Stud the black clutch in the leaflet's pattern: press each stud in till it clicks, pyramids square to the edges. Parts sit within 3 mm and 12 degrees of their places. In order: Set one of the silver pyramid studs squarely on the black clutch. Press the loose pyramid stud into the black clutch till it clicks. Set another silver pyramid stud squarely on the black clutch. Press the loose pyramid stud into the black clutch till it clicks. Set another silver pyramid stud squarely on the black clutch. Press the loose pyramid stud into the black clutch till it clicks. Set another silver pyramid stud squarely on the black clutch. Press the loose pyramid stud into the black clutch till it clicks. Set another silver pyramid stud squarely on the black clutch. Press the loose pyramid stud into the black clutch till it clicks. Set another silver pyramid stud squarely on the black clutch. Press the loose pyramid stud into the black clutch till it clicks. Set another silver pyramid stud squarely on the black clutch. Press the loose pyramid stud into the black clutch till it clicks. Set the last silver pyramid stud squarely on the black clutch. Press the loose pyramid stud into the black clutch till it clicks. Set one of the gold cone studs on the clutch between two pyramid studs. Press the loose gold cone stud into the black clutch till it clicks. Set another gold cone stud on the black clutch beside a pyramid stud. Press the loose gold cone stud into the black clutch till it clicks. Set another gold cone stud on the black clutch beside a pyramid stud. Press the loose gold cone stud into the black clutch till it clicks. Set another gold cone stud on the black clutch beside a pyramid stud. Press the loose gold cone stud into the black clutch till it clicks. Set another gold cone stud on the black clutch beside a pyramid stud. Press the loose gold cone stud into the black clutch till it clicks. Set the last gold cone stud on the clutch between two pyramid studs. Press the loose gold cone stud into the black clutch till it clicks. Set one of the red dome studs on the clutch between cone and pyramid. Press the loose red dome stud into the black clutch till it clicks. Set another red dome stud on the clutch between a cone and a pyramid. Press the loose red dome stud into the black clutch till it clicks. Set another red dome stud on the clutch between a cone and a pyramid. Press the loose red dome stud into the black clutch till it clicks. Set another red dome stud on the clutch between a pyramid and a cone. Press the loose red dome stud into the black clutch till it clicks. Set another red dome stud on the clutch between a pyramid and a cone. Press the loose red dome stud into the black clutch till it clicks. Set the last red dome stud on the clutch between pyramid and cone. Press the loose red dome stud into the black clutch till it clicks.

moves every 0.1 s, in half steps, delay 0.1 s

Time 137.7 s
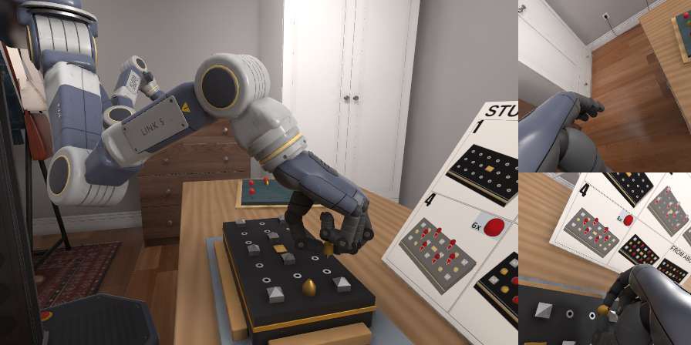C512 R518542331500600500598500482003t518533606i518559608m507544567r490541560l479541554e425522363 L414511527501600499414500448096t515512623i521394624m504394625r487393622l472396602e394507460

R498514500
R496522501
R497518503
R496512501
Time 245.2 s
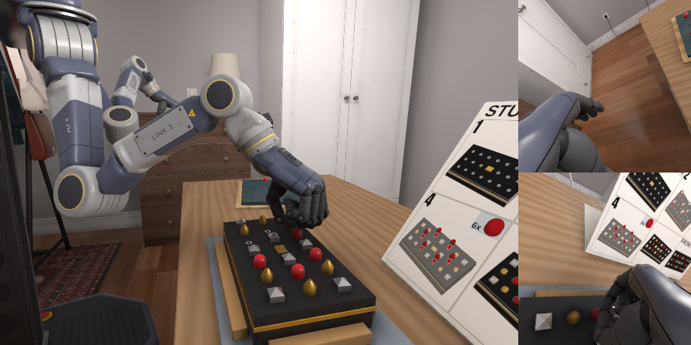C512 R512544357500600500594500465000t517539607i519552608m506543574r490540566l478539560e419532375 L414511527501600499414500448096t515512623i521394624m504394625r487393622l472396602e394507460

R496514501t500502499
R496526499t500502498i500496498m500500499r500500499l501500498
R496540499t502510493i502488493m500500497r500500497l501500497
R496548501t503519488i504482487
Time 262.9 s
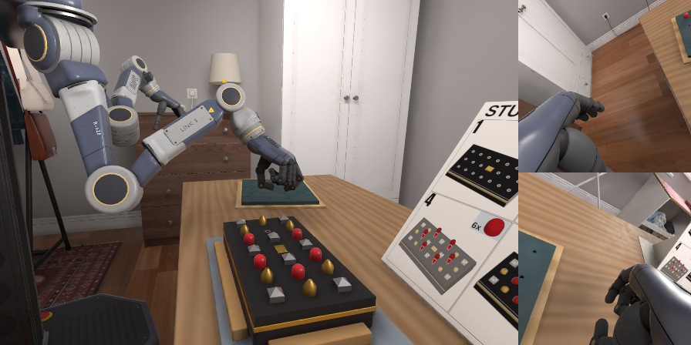C512 R510544417500600500596500473012t517528606i517566608m506543574r490540566l479539560e427533389 L414511527501600499414500448096t515512623i521394624m504394625r487393622l472396602e394507460

R522508604500496498500
R522508604500496498500e562466534
R522508604502496500500
R522508604502496500500
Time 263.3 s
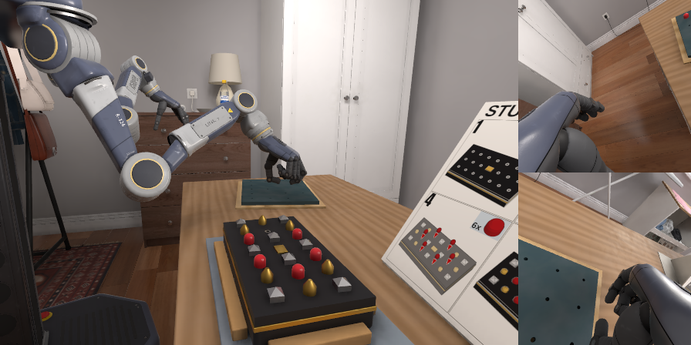C512 R516546440500600499597500476012t517528606i517566608m506543574r490540566l479539560e439527397 L414511527501600499414500448096t515512623i521394624m504394625r487393622l472396602e394507460

R522508604502496500500
R522506604500496500500
R522506604500496498500
R522508602502496498500
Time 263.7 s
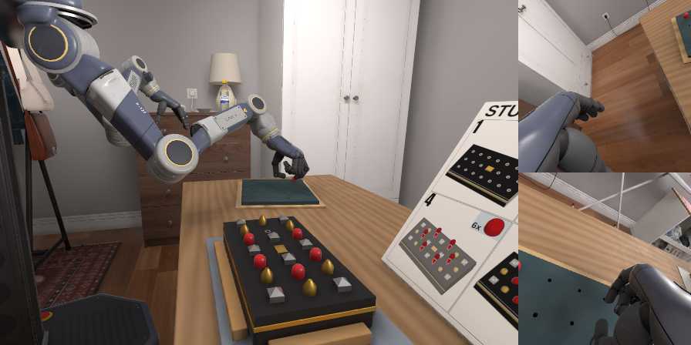C512 R521548460499600500598501478012t517528606i517566608m506543574r490540566l479539560e447520408 L414511527501600499414500448096t515512623i521394624m504394625r487393622l472396602e394507460

R521510596502496500500
R518512582500496500500
R512512567500496498500
R508510545502496498500
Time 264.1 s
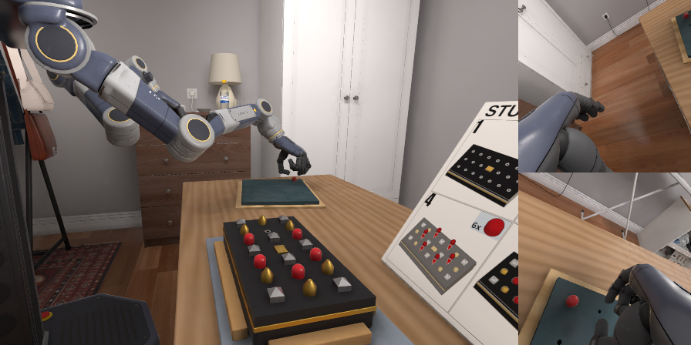C512 R527550482499600499598501481012t517528606i517566608m506543574r490540566l479539560e452510424 L414511527501600499414500448096t515512623i521394624m504394625r487393622l472396602e394507459

R504508526
R498504511
R497500503
hold
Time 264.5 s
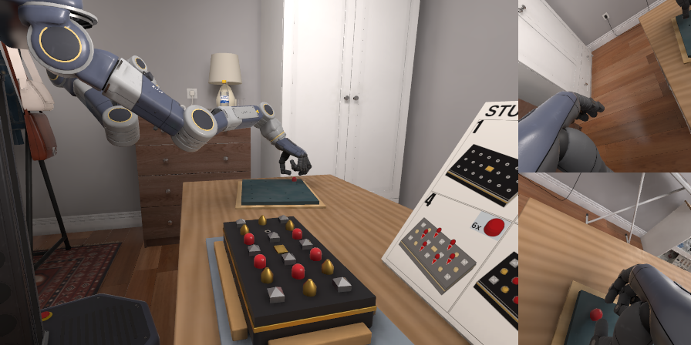C512 R528552489500600500598500482012t517528606i517566608m506543574r490540566l479539560e453506430 L414511527501600499414500448096t515512623i521394624m504394625r487393622l472396602e394507459

hold
R493514497
R493526497
R494526499
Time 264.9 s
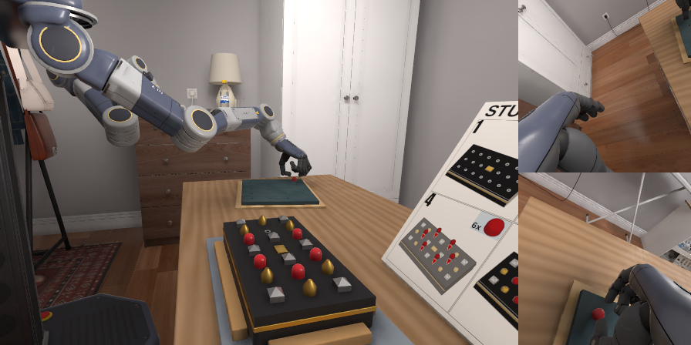C512 R528554489500600500598500482012t517528606i517566608m506543574r490540566l479539560e452506430 L414511527501600499414500448096t515512623i521394624m504394625r487393622l472396602e394507459

R496518499
R495510497
R493502497
hold
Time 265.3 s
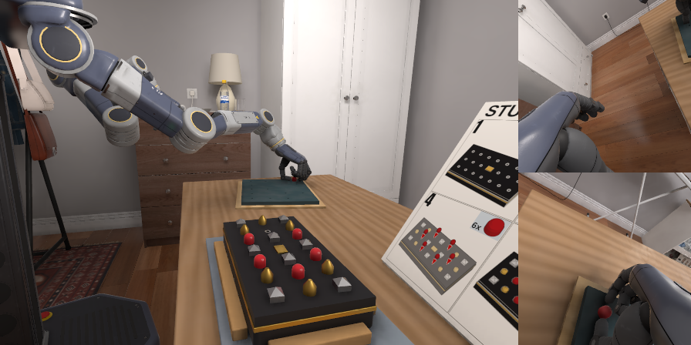C512 R528557489500600500598500482012t517528606i517566607m506543574r490540566l479539560e451507430 L414511527501600499414500448096t515512623i521394624m504394625r487393622l472396602e394507459

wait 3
Rt500504500i500495500
hold
Rt500504500
Ri500496500
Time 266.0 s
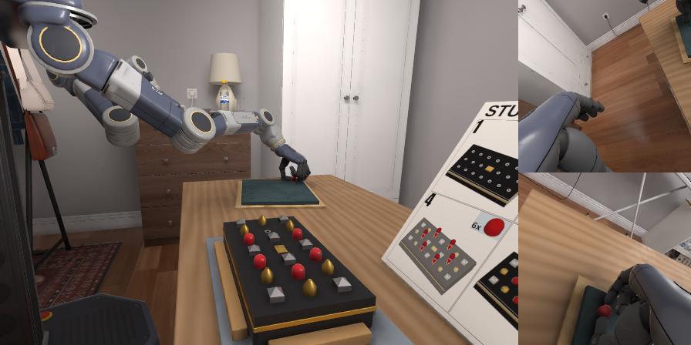C512 R528557489500600500598500482006t517532606i518562607m506543574r490540566l479539560e451507430 L414511527501600499414500448096t515512623i521394624m504394625r487393622l472396602e394507459

Rt500502500i500496500
Rt500502500i500496501
Rt500498500i500500501
Rt500501499i500499499m500500499r500500499l500500499
Rt501503498i501498498m500500497r500500497l501500497
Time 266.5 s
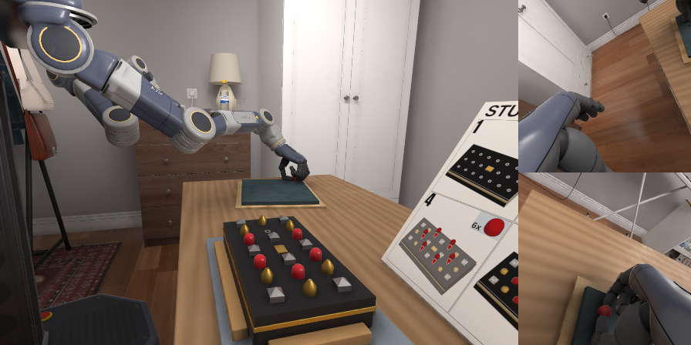C512 R528557489500600500598500482004t517532607i518559608m506543574r490540566l479539560e451507430 L414511527501600499414500448096t515512623i521394624m504394625r487393622l472396602e394507459

hold
R496496499t501503499i501497499m500500497r500500497
R496486499t500503499m500500497r500500497l501500497
R494470493i500496499m500500497
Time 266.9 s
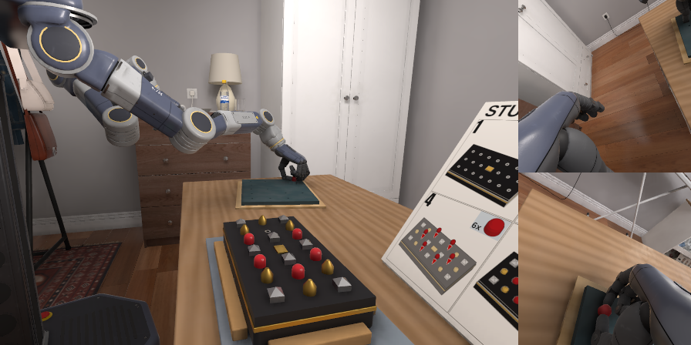C512 R528557489500600500598500482003t518533606i519559607m506543571r490540563l479539557e452507430 L414511527501600499414500448096t515512623i521394624m504394625r487393622l472396602e394507459

R493454485m500500497r500500497e516484488
R490456463m500500497r500501497l500501498
R483472432
R476488407m500501498
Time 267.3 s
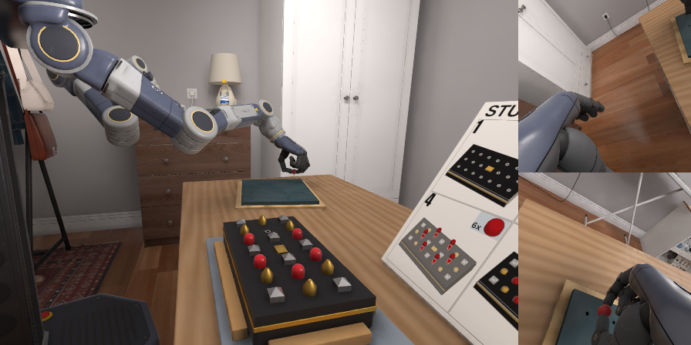C512 R527548483500600500598500482003t518533606i518559608m506543567r490541559l479540554e453510422 L414511527501600499414500448096t515512623i521394624m504394625r487393622l472396602e394507459

R474492399m500501498r500501499l500501499
R474492397
R476492397498502500500
R476492397
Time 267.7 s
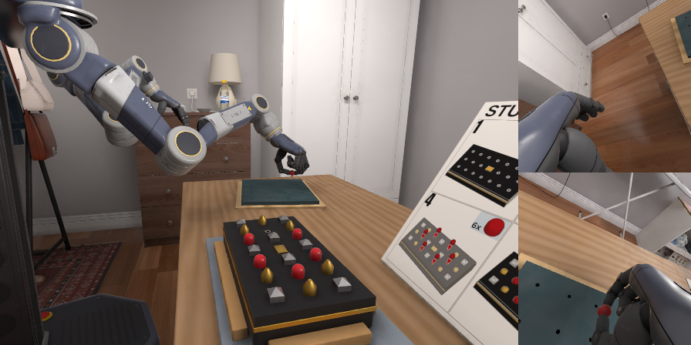C512 R523546464501600501598500482004t518533606i518559608m506544565r490541558l479541553e448519409 L414511527501600499414500448096t515512623i521394624m504394625r487393622l472396602e394507459

R474492397e471526439
R474492397e467522442
R474492397e463522451
R474492397498502500500e461520459
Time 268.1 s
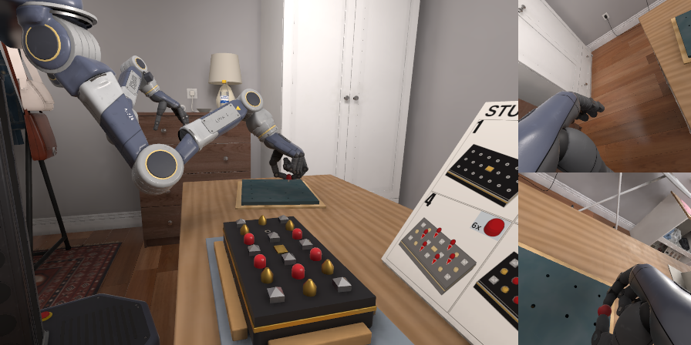C512 R518544441501600500598500482004t518533606i518559608m506544565r490542558l479541552e439527395 L414511527501600499414500448096t515512623i521394624m504394625r487393622l472396602e394507460

R474492397e461516463
R476492399
R476492399
R474492397500502500500
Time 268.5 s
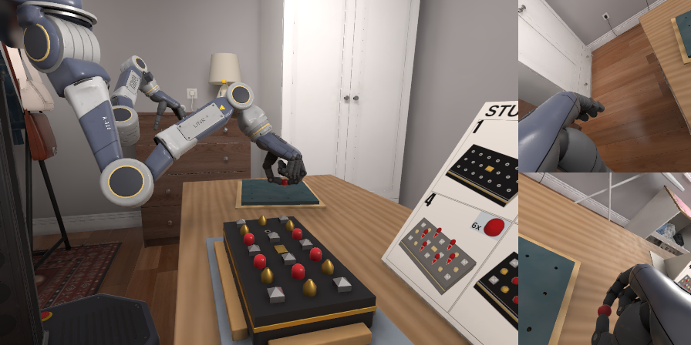C512 R513542418501600500598499481004t518533606i518559608m506544565r490542558l479541552e428532387 L414511527501600499414500448096t515512623i521394624m504394625r487393622l472396602e394507460

R474492397
R474490399
R476490399
R474494399
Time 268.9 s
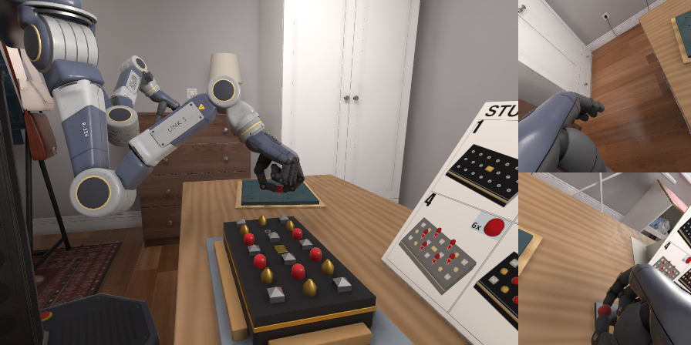C512 R507540392501600500598499480004t518533606i518559608m506544565r490542558l479541552e417535383 L414511527501600499414500448096t515512623i521394624m504394625r487393622l472396602e394507460

R474496399498502500500e490494472
R476502409
R481508422
R486510444
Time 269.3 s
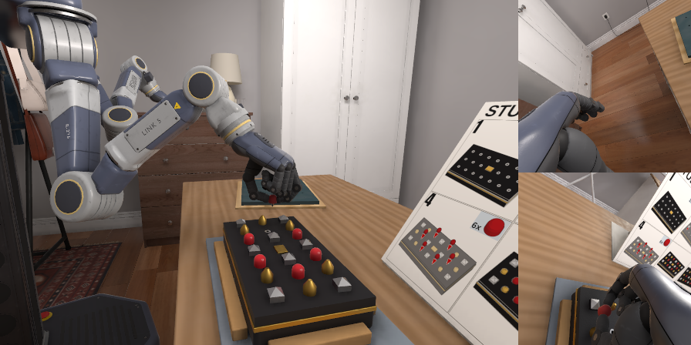C512 R503540372501600500598499479004t518533606i518559608m506544565r490542558l479541552e413535380 L414511527501600499414500448096t515512623i521394624m504394625r487393622l472396602e394507460

R489510466500502500500
R492508481
R494504493
hold
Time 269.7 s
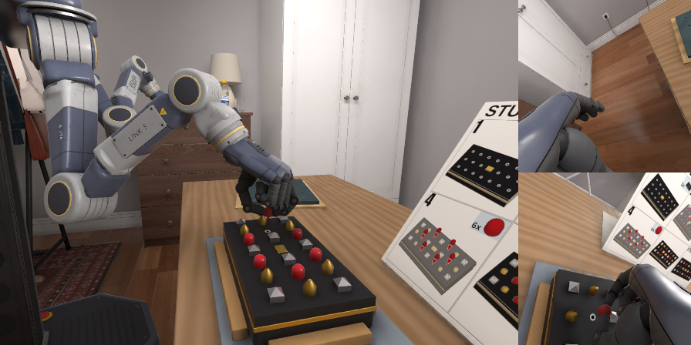C512 R501542363500600500598500478004t518533606i518559608m506544565r490542558l479541552e411536379 L414511527501600499414500448096t515512623i521394624m504394625r487393622l472396602e394507460

hold
R497512503
R497522505
R497520503
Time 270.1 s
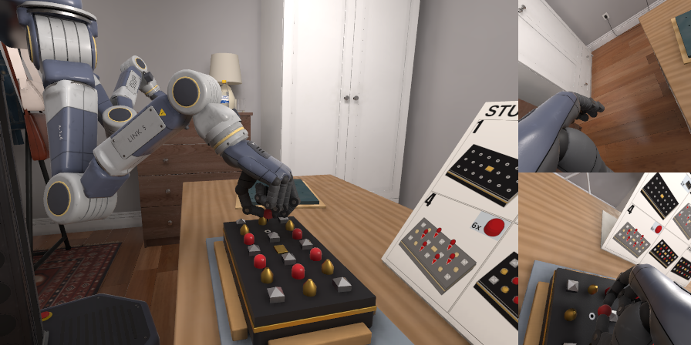C512 R501543363500600500598500478004t518533606i518559608m506544565r490542558l479541552e410536380 L414511527501600499414500448096t515512623i521394624m504394625r487393622l472396602e394507460

R496514501
R498512500
R498512500
R496510501
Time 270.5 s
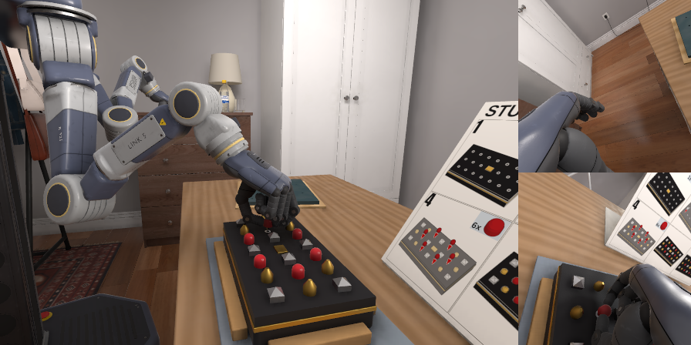C512 R501547363500600500598500478004t518533606i518559608m506544565r490542558l479541552e409537382 L414511527501600499414500448096t515512623i521394624m504394625r487393622l472396602e394507460

R496508501
hold
hold
hold
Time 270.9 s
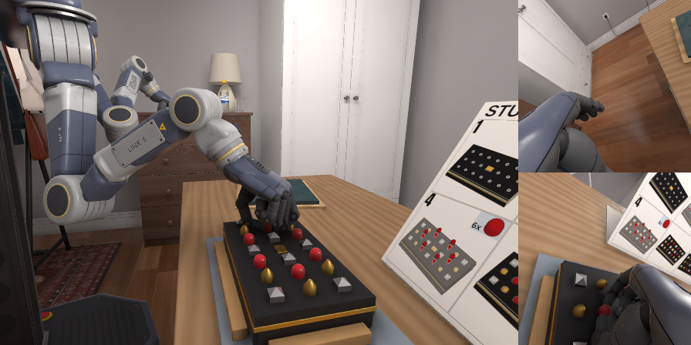C512 R501548363500600500598500478004t518533606i518559608m506544565r490542558l479541552e408537382 L414511527501600499414500448096t515512623i521394624m504394625r487393622l472396602e394507460

Rt500501500i501498499
Rt500501500i500499500
Rt500498500i500502500
Rt500497500i499503500
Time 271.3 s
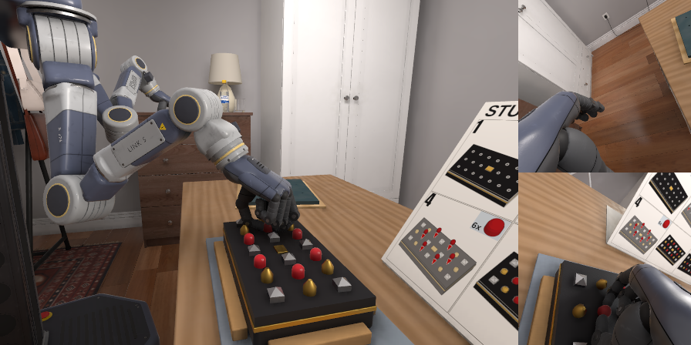C512 R501548363500600500598500478004t518533607i518559608m506544565r490542558l479541552e408537382 L414511527501600499414500448096t515512623i521394624m504394625r487393622l472396602e394507460

Rt500496501i499504500
R496502501t500498500
Ri500502500m500499504r500500502l500499502
Rm500500506r500500504l500499503
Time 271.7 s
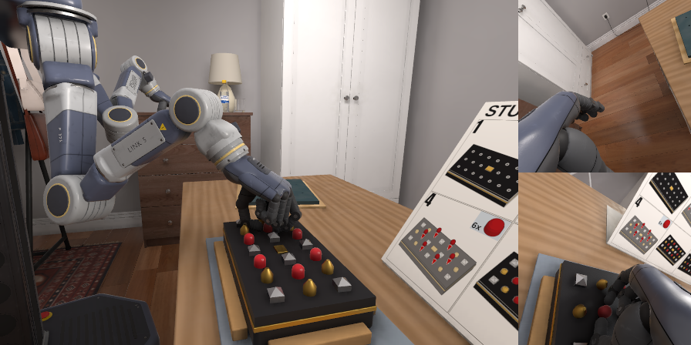C512 R501548363500600500598500478010t518529607i518563608m506544565r490542558l479541552e408537382 L414511527501600499414500448096t515512623i521394624m504394625r487393622l472396602e394507460

R496490501m500499507r500499503l500499503
R498476498m500500505r500500502
R498474498m500500504r500500502l500500502
R498486498r500500503
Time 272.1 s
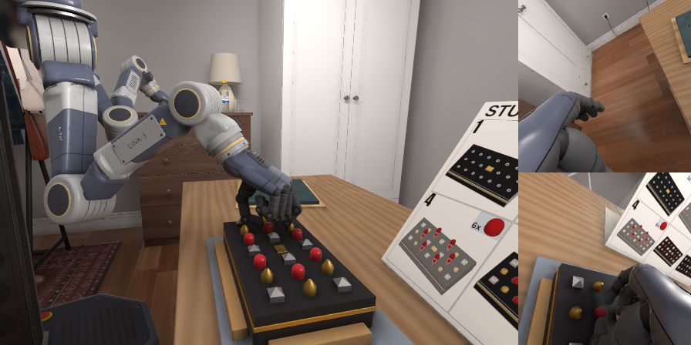C512 R501545363500600500598499478010t518529607i518564608m506543572r490541562l478540556e409537381 L414511527501600499414500448096t515512623i521394624m504394625r487393622l472396602e394507460

R498496500l500500502
Rr500500502l500500502
Rr500500502
Rt500505500i501495500r500499502l501499502
hold
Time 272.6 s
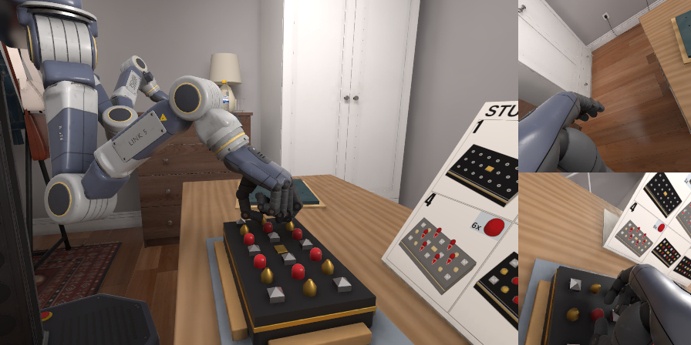C512 R501544363500600500598500478010t518529607i518564608m506543574r490541565l478540559e410536380 L414511527501600499414500448096t515512623i521394624m504394625r487393622l472396602e394507460

Ri500495500
Rt500502500i500495500
Ri500495500
Rt500502500i501495500
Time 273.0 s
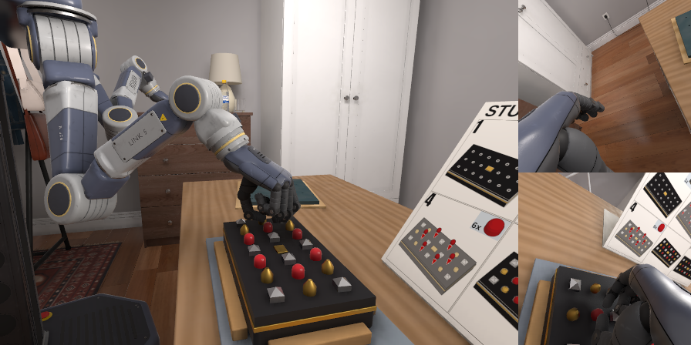C512 R501544363500600500598500478001t518534607i519557608m506544574r490540567l479539560e410536380 L414511527501600499414500448096t515512623i521394624m504394625r487393622l472396602e394507460

Rt500503500i501495500
Rt500503500i501496500
Rt500503500
Rt500503500
